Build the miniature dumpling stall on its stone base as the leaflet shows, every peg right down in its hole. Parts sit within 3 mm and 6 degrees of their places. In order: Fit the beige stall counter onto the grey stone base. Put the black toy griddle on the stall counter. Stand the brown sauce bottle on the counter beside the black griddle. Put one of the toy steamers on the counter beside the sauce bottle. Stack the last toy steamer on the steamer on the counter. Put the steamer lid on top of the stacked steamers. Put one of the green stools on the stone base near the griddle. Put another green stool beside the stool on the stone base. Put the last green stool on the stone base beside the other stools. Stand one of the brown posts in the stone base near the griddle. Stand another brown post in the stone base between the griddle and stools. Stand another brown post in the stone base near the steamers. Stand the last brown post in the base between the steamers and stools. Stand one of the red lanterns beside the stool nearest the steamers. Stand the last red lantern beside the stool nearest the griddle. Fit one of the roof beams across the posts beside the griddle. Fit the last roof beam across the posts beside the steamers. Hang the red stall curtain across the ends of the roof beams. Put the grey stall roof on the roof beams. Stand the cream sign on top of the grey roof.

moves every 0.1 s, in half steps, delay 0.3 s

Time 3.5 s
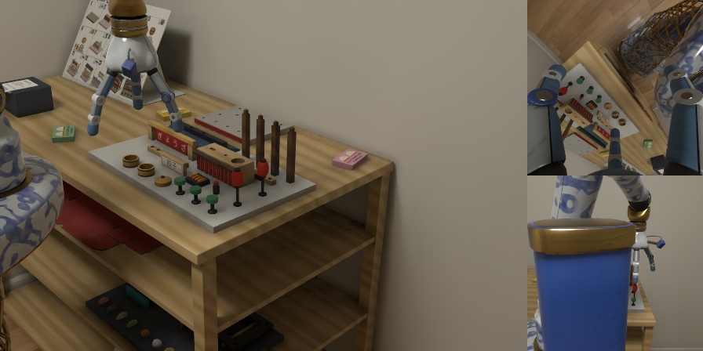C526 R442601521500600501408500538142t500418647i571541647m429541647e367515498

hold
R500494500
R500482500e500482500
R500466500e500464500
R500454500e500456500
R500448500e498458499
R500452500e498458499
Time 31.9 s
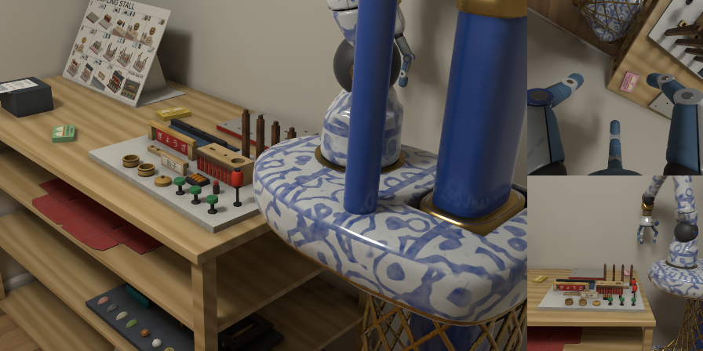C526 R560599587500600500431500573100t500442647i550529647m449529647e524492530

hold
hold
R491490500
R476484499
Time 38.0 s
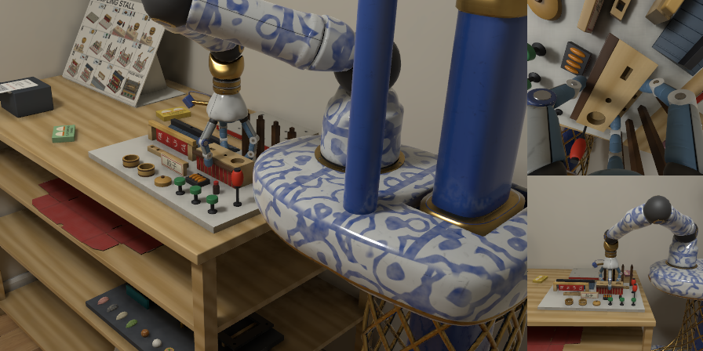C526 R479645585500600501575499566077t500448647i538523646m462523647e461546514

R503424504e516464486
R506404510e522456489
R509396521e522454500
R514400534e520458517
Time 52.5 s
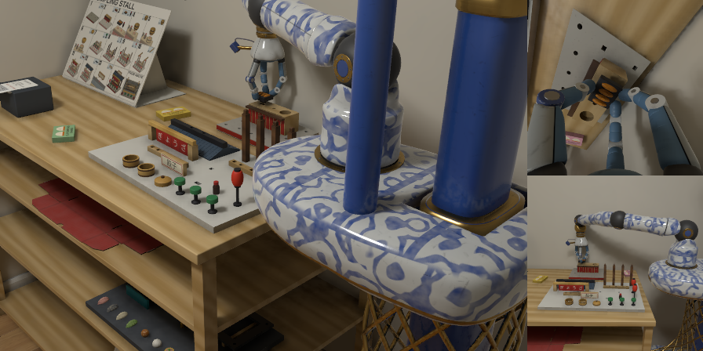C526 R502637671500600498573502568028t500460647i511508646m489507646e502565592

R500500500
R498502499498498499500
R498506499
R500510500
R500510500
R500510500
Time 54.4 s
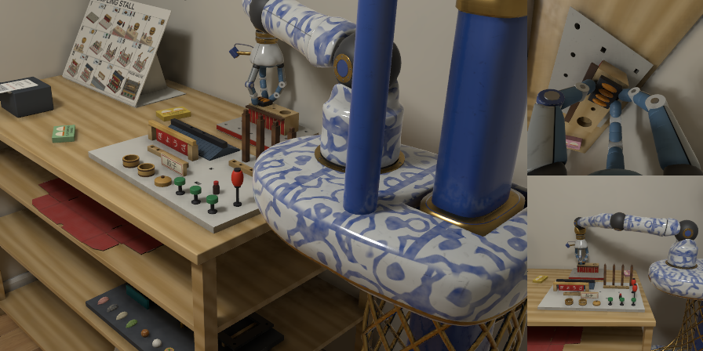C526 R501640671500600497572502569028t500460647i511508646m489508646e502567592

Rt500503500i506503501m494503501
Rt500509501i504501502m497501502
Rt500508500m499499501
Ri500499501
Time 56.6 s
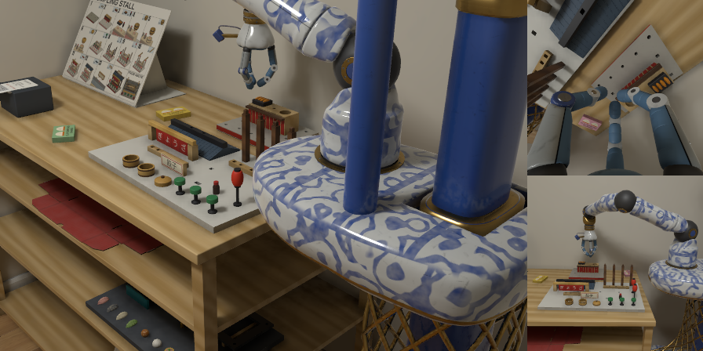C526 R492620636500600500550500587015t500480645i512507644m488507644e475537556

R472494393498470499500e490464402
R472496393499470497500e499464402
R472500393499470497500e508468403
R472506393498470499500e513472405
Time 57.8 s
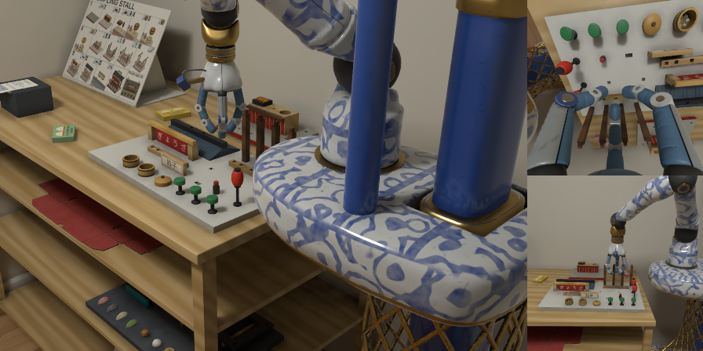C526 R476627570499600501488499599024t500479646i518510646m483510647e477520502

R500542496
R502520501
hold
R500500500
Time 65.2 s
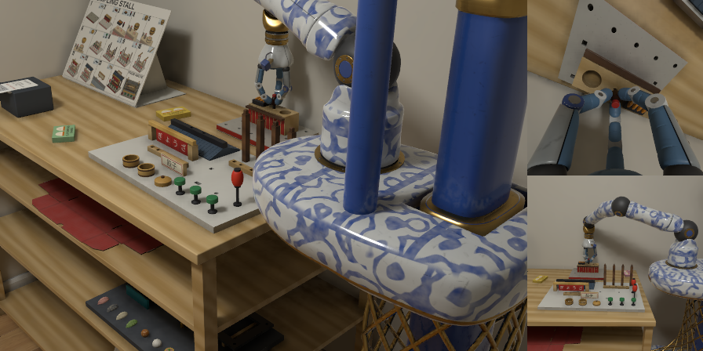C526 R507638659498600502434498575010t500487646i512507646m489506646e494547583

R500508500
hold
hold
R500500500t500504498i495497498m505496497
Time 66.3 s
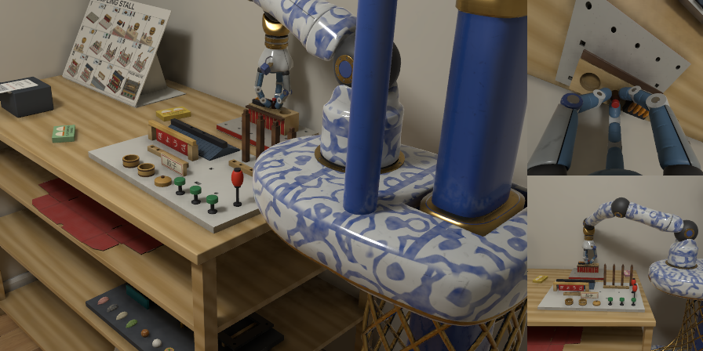C526 R507640659498600502434498575013t500485646i513507646m487507647e494549583

R483436484500498500500t500486500i513508500m487508500
R469428468500496500500t500489500i510506500
R452444450498494499500
R436468437498492499500m498502500e459464440
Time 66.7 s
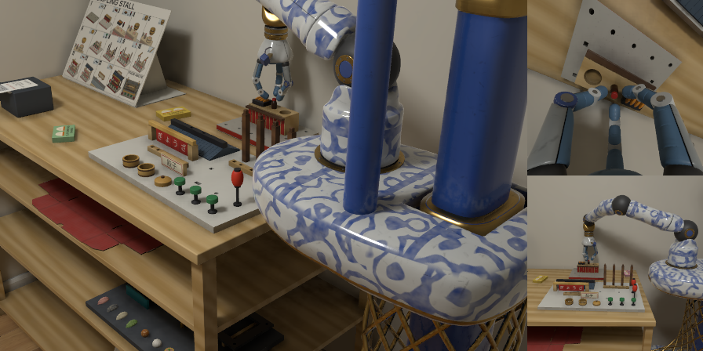C526 R506632659498600502434497575030t500476646i520511646m480511646e494546582

R429494429498490499500e453476435
R428512426498488499500e456484437
R429520429498488499500e461488441
R427524428498490499500e464492443
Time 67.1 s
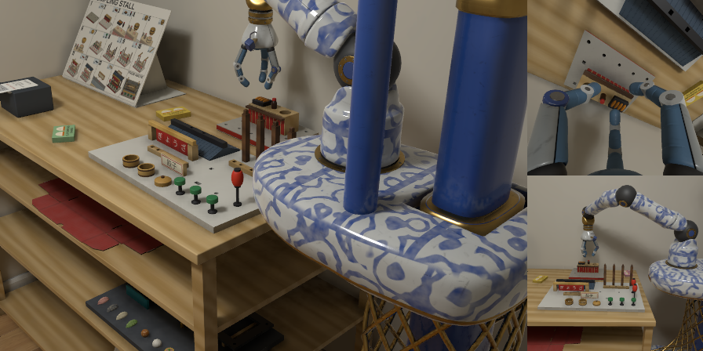C526 R494622647498600502430497571048t500468646i528516646m472516647e488535571

R427526428498490499500e467494442
R429524429498488499500e471498444
R429524429498488499500e472500445
R429526429500490500500e474502446
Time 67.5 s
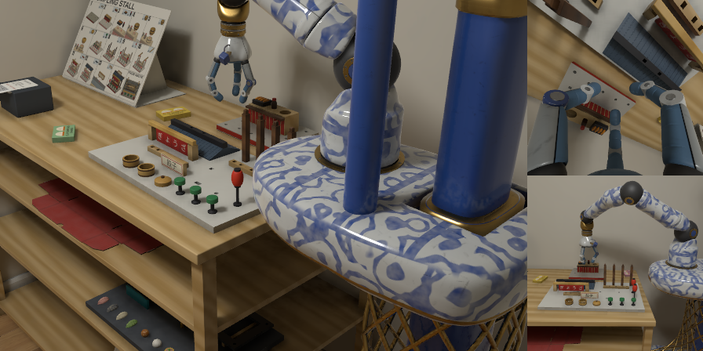C526 R476628629498600501424498564048t500468646i528516646m472516647e477532553

R429526429500490500500e476504447
R429524429498490499500e478506448
R429524429498490499500e480508451
R429526429500488500500e481512450
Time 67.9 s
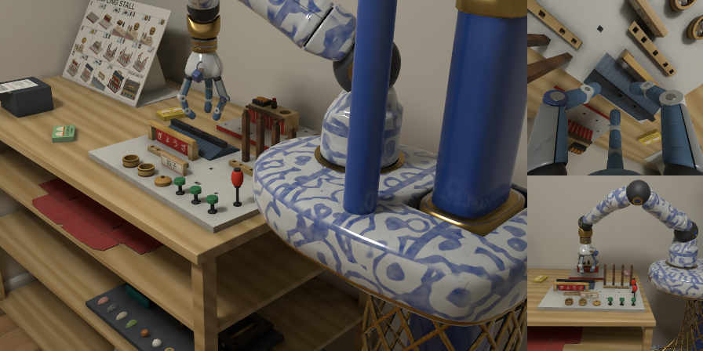C526 R461633613499600501418498558048t500468646i528516646m472516647e471532541

R429526429500488500500e482516452
R430528432500490500500e482518457
R438534438e482524461
R446538447499496502500
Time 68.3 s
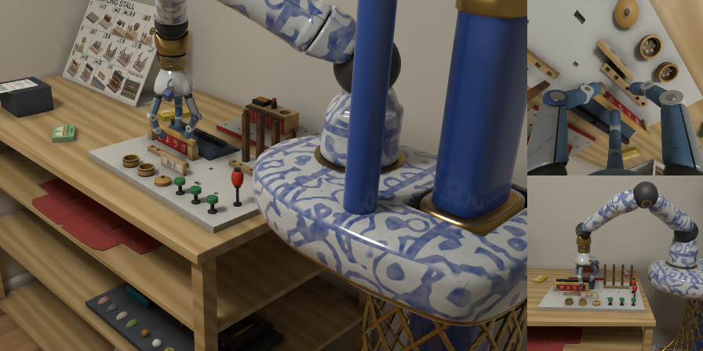C526 R445639597500600501414499551048t500468646i528516646m472516647e467535530

R467538464
R485530485
R496516495500500500500
hold
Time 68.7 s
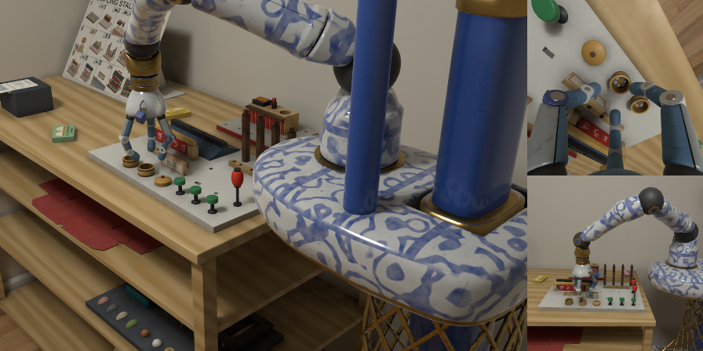C526 R434647586500600501412499548048t500468646i528516646m472516647e463540524

hold
hold
R499504502
R499510502499500502500
R499516502
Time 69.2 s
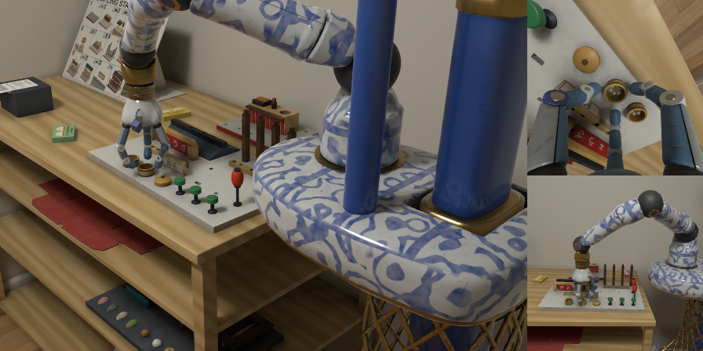C526 R433649585500600501412499548048t500468646i528516646m472516647e463541524

R502520501
R500516500
R500510500
R500506500
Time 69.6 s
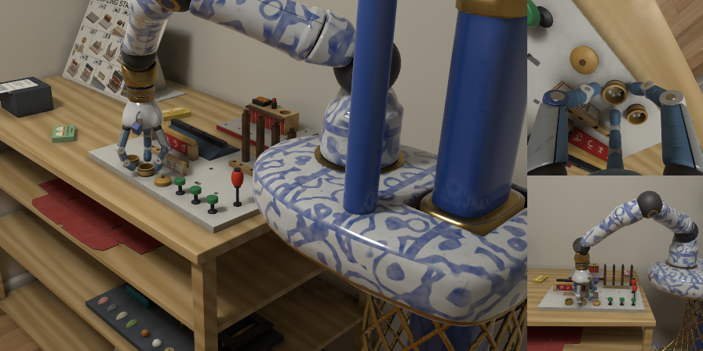C526 R433651586499600500412499548048t500468646i528516646m472516647e463543525

hold
hold
hold
Rt500505500i496498500m504498500
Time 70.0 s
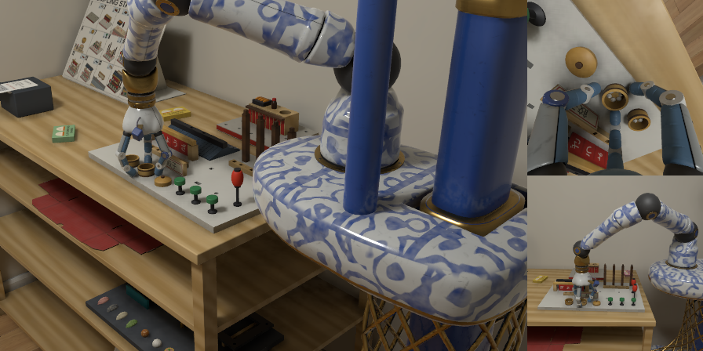C526 R433654586499600500412499548048t500468646i528516646m472516647e462544525

hold
Rm504498500
Rt500504500i496498500m504497500
Rt500504500m504497500
Rt500504500i496498500m504497500
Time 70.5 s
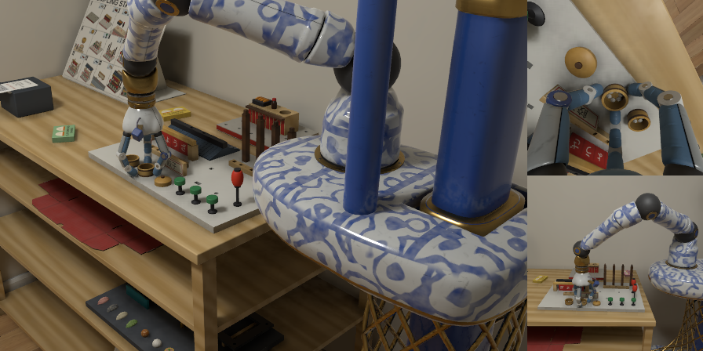C526 R433654586499600500412499548040t500472646i525514646m475514647e462544525

Rt500501500i500499500m501499500
Rt500504498i496497498m505497497
Rt500507497i491495496m509495495
Rt500508497i490495496m510494496
hold
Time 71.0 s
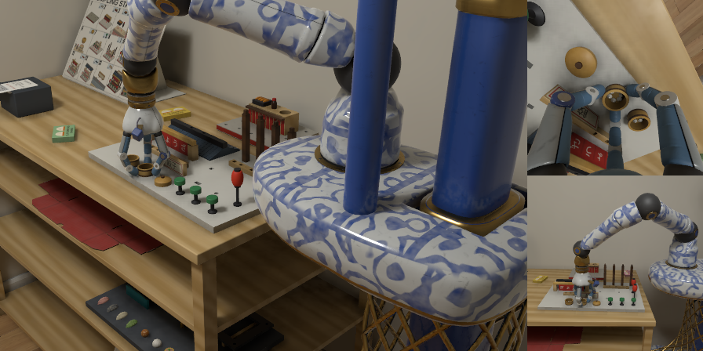C526 R433654586499600500412499548035t500475647i523513647m478513647e462544525

hold
R500490500i492495497
R500478500
R502464501
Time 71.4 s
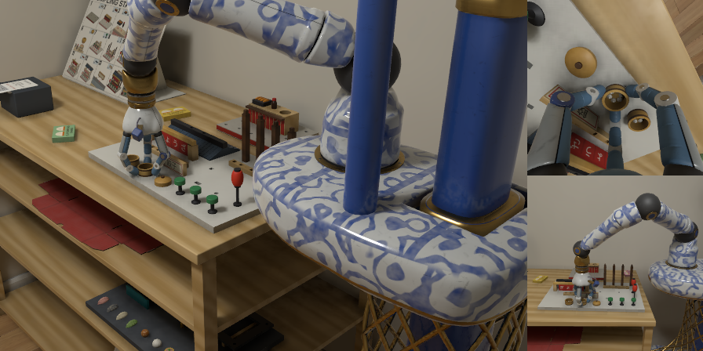C526 R433654586499600500412499548033t500476646i522513646m479512646e462544525

R505452503e508476489
R519438515e514468494
R537432528e521458507
R559448547e521464525
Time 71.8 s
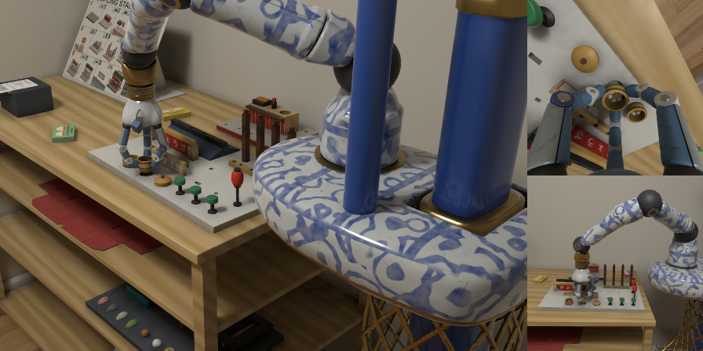C526 R433647586499600501412499548033t500476646i522512646m479512646e464540524

R573472559e517476541
R580488567e517484550
R581494565e517490554
R581494565e517494554
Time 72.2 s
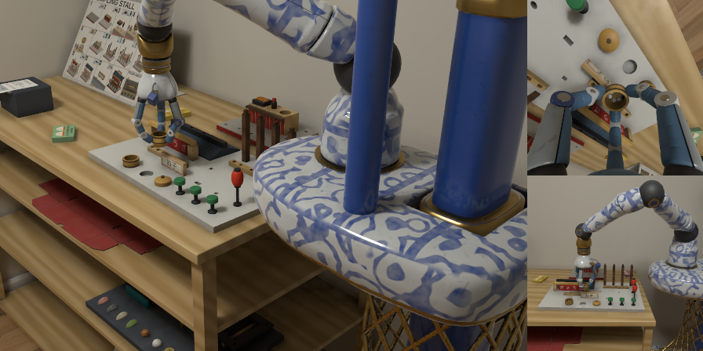C526 R443636593498600501412498548033t500476646i522512646m479512646e467533526

R581494565e519496555
R583494566e521498559
R581494565e524500558
R581494565498500499500e527504561
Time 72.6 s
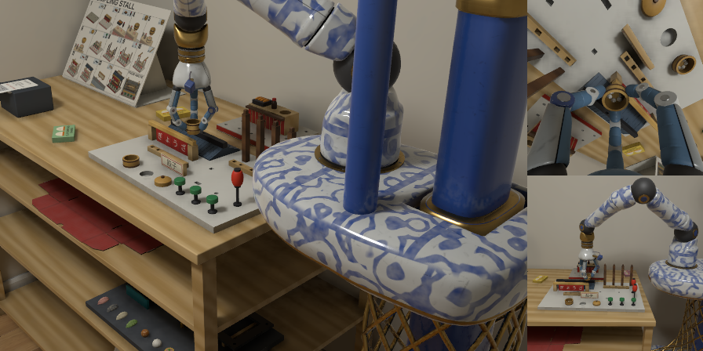C526 R463634610499600500412499548033t500476646i522512646m479512646e472530540

R581494565e528508560
R583494566e530508559
R583494566e532510560
R581494565e535512559
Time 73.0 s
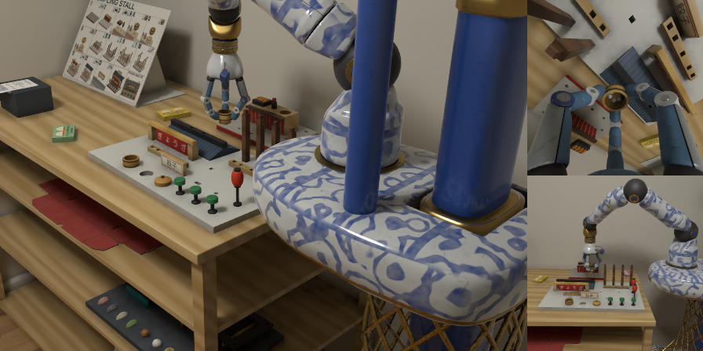C526 R478633623499600499412499548033t500476646i522512646m479512646e476530550

R581494565e539514559
R581494565e542518558
R578498563e543522556
R563508551
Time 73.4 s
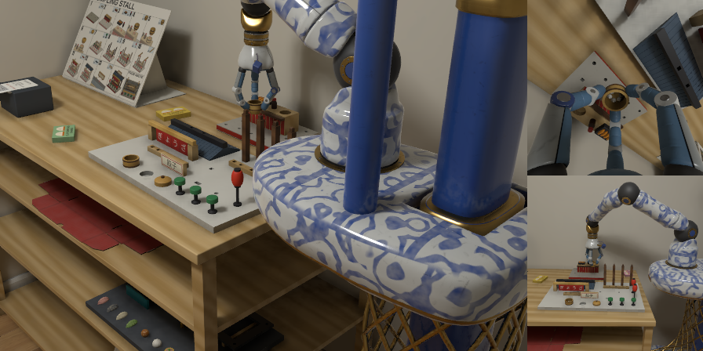C526 R497632637499600499412500547033t500476646i522512646m479512646e484533564

R548518538
R527524521
R510522507
R502512501m508494496
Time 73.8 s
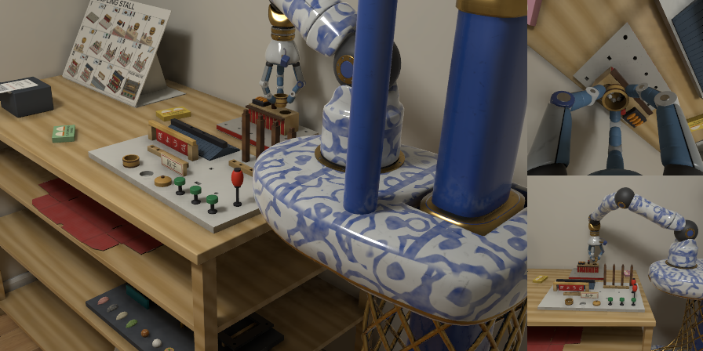C526 R512633650499600499412500547033t500476646i522512646m479512646e493537577

R500504500
hold
hold
hold
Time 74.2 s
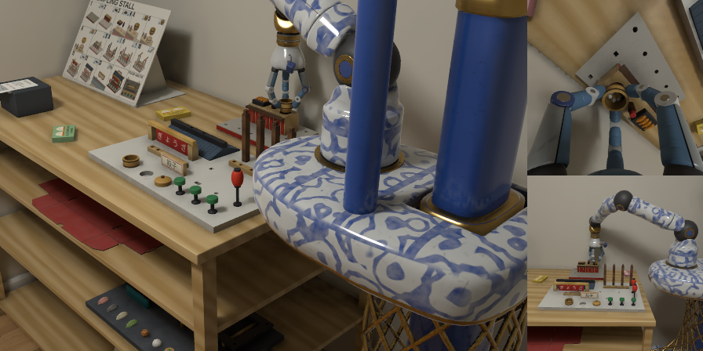C526 R514637652499600499412500548033t500476646i522512646m479512646e495540580

R497500501503500499500
hold
R497504501
R500510500
R500512500
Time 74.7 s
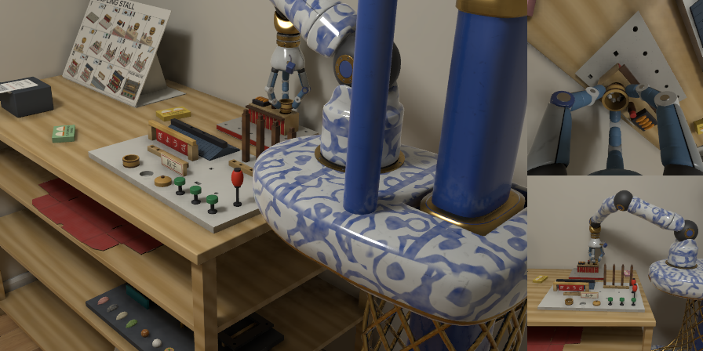C526 R514637652500600500412499548033t500476646i522512646m479512646e495540580

R500510500
R500498500
hold
hold
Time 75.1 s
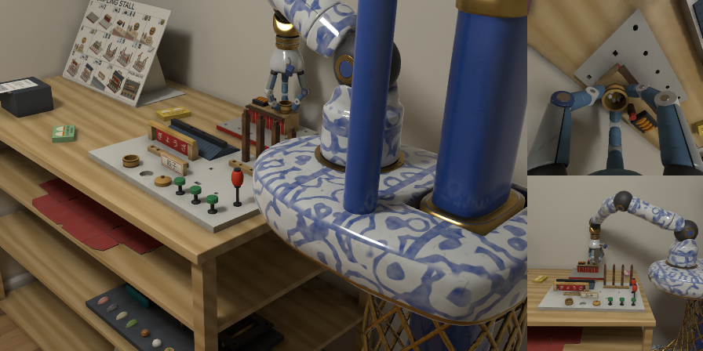C526 R514639652500600501412499548033t500475646i522512646m479512646e495541580

hold
hold
hold
hold
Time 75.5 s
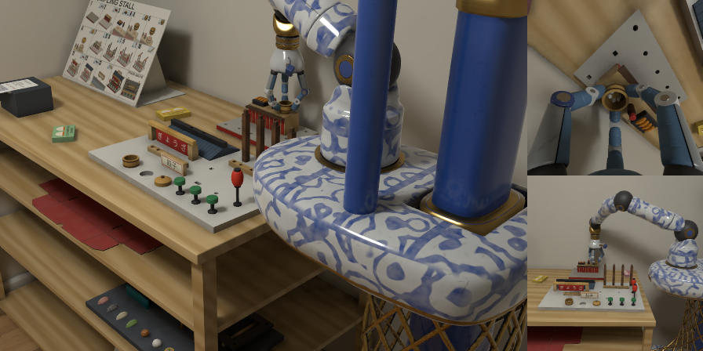C526 R514638652500600501412499548033t500475646i522512646m479512646e495541580

R500496500
R500492500
R500494500498500499500
hold
R499506502
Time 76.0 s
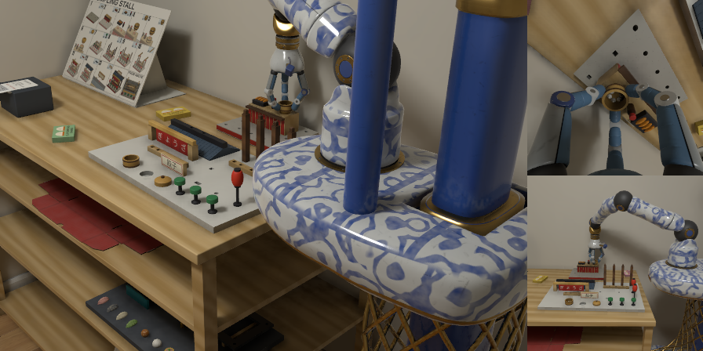C526 R514638652500600501412499548033t500475646i522512646m479512646e495540580

R500510500
R500510500
R500512500
R500512500
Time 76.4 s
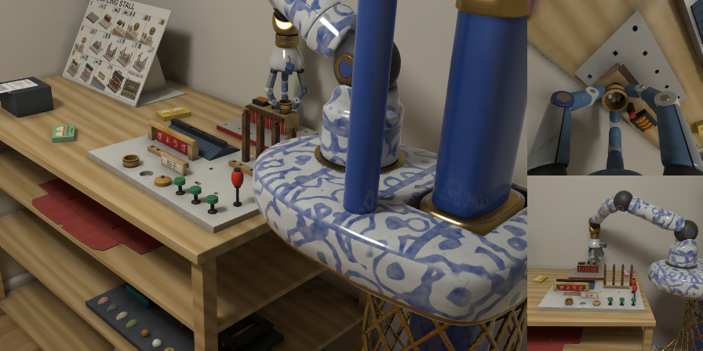C526 R514638652500600500412500548033t500475646i522512646m479512646e495541580

R500508500
hold
R500500500
hold
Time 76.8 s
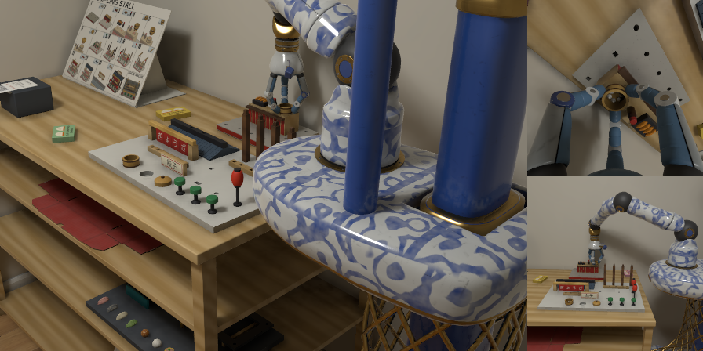C526 R514641652500600500412500548033t500475646i522512646m479512646e495542581

Rt500508497i491496497m507494497
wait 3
Rt500505498i495497498m505497498
R500502500t500501500i499499500m501499500
Rt500499500i501500500m499500500
Rt500498500i501501500m499501500
R500494500t500498500i502501500m498501500
R500484500t500498500i502501500m497501500
R496470498t500496500i504503500m496503500
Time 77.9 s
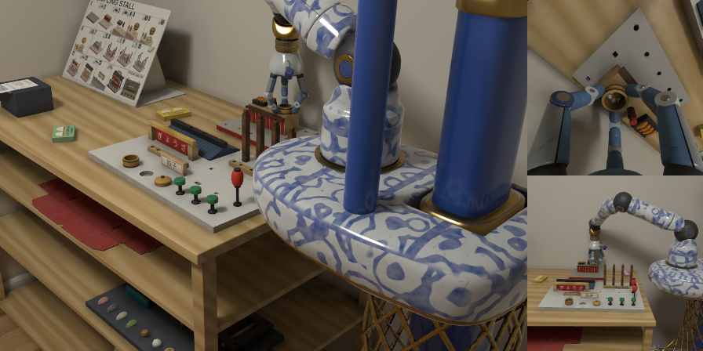C526 R514641652500600500412500548035t500474647i523513646m478512646e495542581

R489458494t500496500
R472444485m497502500
R450440470
R431454459i501500500m499501500e464470447
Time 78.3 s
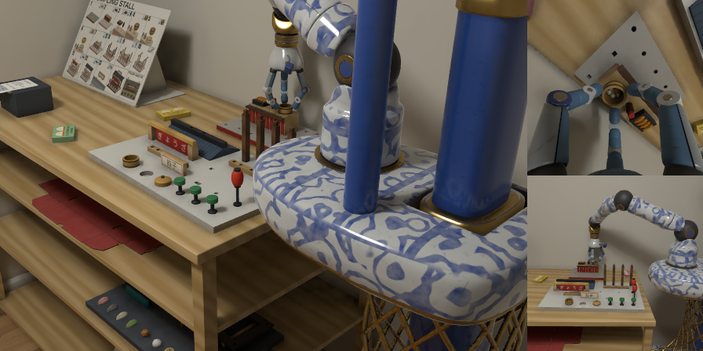C526 R513636651500600500412500548043t500470647i525515646m474514646e495540580

R419472453e458480446
R411488449e461484446
R411498446e462490448
R411506446e463496449
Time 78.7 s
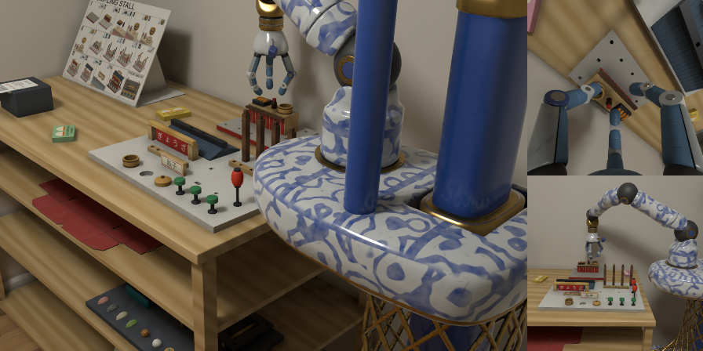C526 R501625644500600500412500548047t500468647i527516646m472516646e490532571

R411512446e464502452
R412518447e467508456
R411520449e469510456
R413520450e469512459
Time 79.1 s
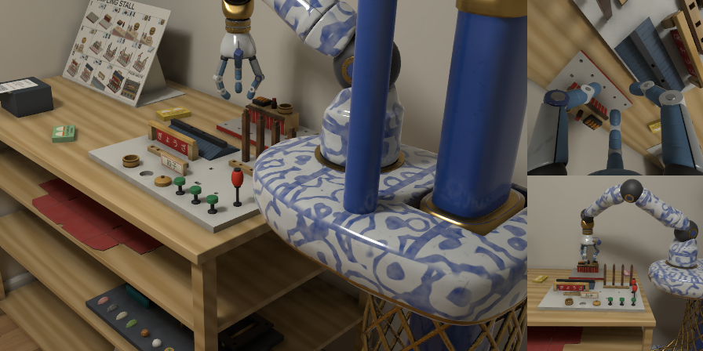C526 R481625633500600500412500548047t500468647i527516646m472516646e482530559

R413520450e471514460
R414522448e473518461
R414524448e475520462
R412526447e474524464
